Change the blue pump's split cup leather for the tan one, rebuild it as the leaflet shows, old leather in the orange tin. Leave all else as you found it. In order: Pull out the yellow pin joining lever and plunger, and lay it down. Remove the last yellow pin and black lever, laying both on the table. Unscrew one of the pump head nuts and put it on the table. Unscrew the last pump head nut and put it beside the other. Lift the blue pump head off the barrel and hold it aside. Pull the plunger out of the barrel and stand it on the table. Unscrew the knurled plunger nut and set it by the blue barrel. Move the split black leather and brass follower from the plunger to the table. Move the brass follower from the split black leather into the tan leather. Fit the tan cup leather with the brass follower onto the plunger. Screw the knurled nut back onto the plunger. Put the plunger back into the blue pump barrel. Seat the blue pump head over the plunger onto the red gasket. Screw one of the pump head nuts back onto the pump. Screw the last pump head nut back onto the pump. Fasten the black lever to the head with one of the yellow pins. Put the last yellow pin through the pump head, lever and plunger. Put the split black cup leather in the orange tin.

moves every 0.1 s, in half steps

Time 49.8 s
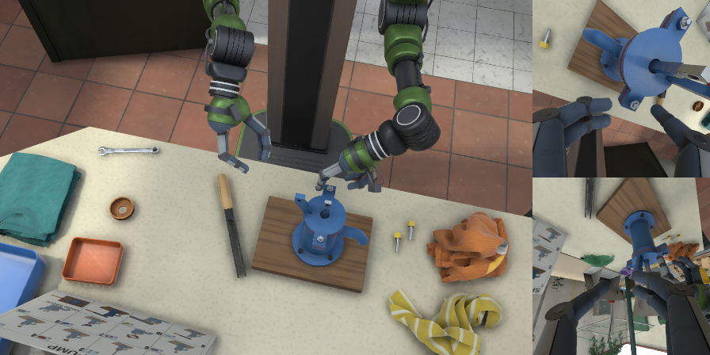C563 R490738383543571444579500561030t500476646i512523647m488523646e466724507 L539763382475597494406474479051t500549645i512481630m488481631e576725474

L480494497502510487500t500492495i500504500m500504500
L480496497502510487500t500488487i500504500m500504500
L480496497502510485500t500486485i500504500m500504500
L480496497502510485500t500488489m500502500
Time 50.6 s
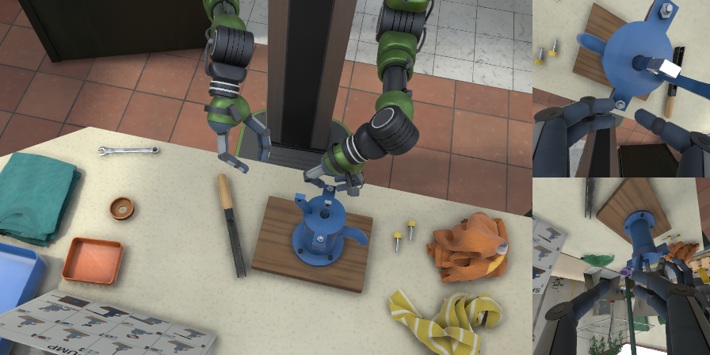C563 R490738383543571444579500561030t500476646i512523647m488523646e466724507 L534763381489599498401489489022t500523629i512484630m488484630e574724467

L494512500t500501500i500501500m500501500
L496518501t500499500i500500501m500500501
L499522502t500494499i500502500m500502500
L501520502t500491497i500504498m500504498
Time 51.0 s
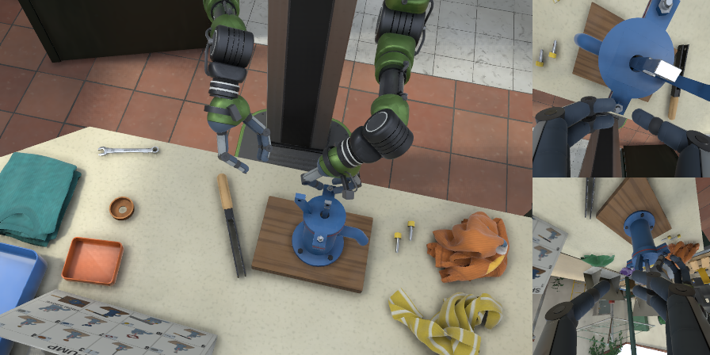C563 R490738383543571444579500561030t500476646i512523647m488523646e466724507 L533765380491600499401491491018t500520629i512485631m488485631e574724466

L501514502t500497501i500499500m500499500
Lm500498501
Lt500501502
Lt500496500i500504500m500504500
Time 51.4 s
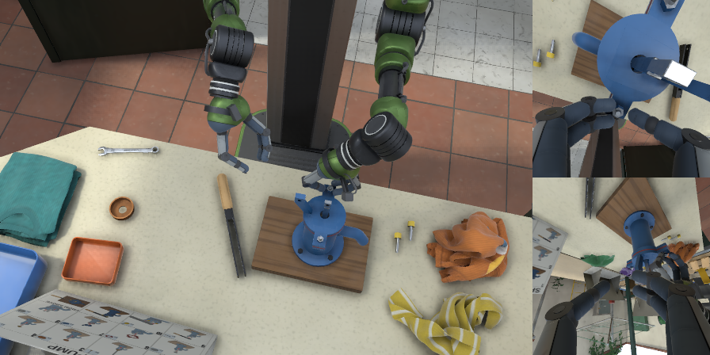C563 R490738383543571444579500561030t500476646i512523647m488523646e466724507 L533767380491600499401491491015t500517630i512485630m488485631e574724466

Lt500495500i500505500m500505500
Lt500495500m500505500
Lt500495500i500505500m500505500
Lt500495500i500505500m500505500
